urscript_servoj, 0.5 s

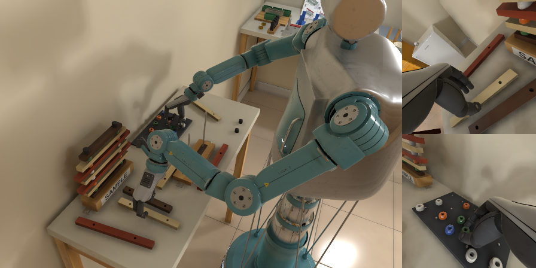R joints 40 46 -61 84 58 -28 42, 525 -210 22, 0 50 -87, 100 0 0, 5, tips 16 32 124, 16 60 125, 7 44 72. L joints 44 12 -40 72 3 -106 99, 532 217 51, -4 -12 -99, -31 -94 12, 33, tips 15 -23 124, 21 -71 125, 4 -71 125. Torso joints 419. Camera 353 841 892, 4 -76 -65, -99 -10 6
servoj([0.6966, 0.8113, -1.0654, 1.4604, 1.0197, -0.4835, 0.7323]) # right
rq_move(242) # right
set_thumb([0.016, 0.032, 0.124]) # right
set_index([0.016, 0.060, 0.125]) # right
set_middle([0.007, 0.044, 0.072]) # right
servoj([0.7697, 0.2076, -0.7032, 1.2639, 0.0581, -1.8421, 1.7199]) # left
rq_move(166) # left
set_thumb([0.015, -0.023, 0.124]) # left
set_index([0.021, -0.071, 0.125]) # left
set_middle([0.004, -0.071, 0.125]) # left
set_torso([0.419])

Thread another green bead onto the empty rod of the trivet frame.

servoj([0.7073, 0.8997, -1.0174, 1.6775, 0.9716, -0.6086, 0.8373]) # right
rq_move(255) # right
set_thumb([0.016, 0.039, 0.122]) # right
set_index([0.017, 0.054, 0.123]) # right
set_middle([0.007, 0.044, 0.067]) # right
servoj([0.7695, 0.2078, -0.7031, 1.2648, 0.0581, -1.8425, 1.7200]) # left
